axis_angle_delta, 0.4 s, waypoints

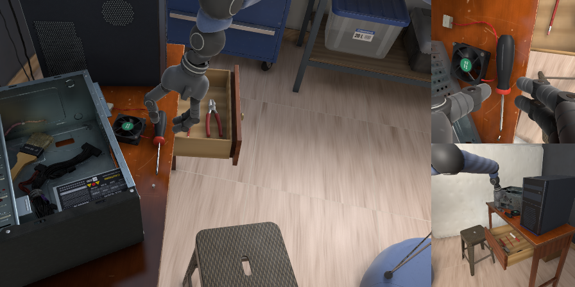R 692 -766 757, 29 -18 -94, -80 50 -34, 36, tips 0 -30 177, 15 29 178, -15 29 178. Camera 1034 -144 1470, -42 -51 -75, -82 56 8

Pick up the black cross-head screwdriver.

position: 1.7 -0.8 -4.4; rotation: 0.54 0.84 0.01 14.7; gripper: 3.6; thumb: 0.0 0.0 0.0; index: 0.0 0.0 0.0; middle: 0.0 0.0 0.0
